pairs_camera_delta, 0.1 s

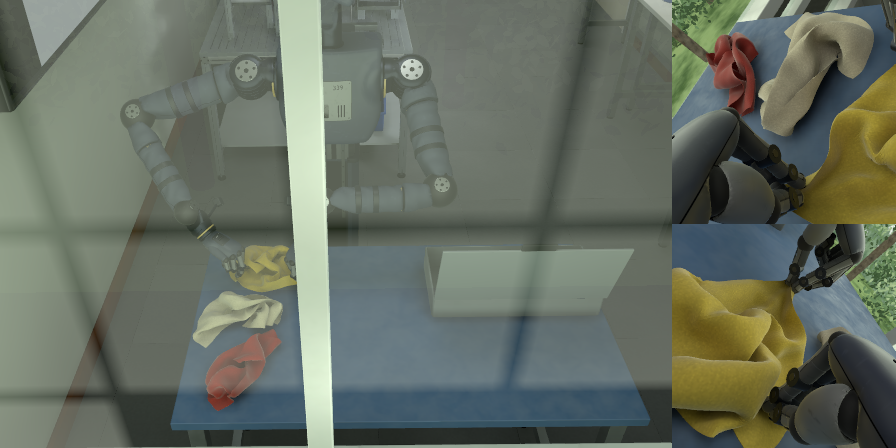R -273 135 1905, 19 83 52, 84 13 -52, 0, tips 15 45 124, 24 47 125, 6 46 125, -9 41 58, -21 40 53. L -102 143 1835, 2 80 60, 56 -51 66, 0, tips 15 -37 125, 24 -47 125, 5 -45 124, -10 -43 56, -22 -42 51. Base. Camera 1272, -2 -80 -60

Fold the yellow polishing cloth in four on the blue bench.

R: position x=+0 y=+0 z=+0 thumb thumb_x=+3 thumb_y=+23 thumb_z=-12 index index_x=-5 index_y=-11 index_z=-5 middle middle_x=-1 middle_y=-10 middle_z=-7 ring ring_x=+0 ring_y=+1 ring_z=-2 little little_x=+0 little_y=+1 little_z=-1 | L: thumb thumb_x=+4 thumb_y=-33 thumb_z=-15 index index_x=-5 index_y=+13 index_z=-6 middle middle_x=-1 middle_y=+12 middle_z=-7 ring ring_x=+0 ring_y=+0 ring_z=+0 little little_x=+0 little_y=+0 little_z=+0 | base forward=+0 left=+0 turn_left=+0.0
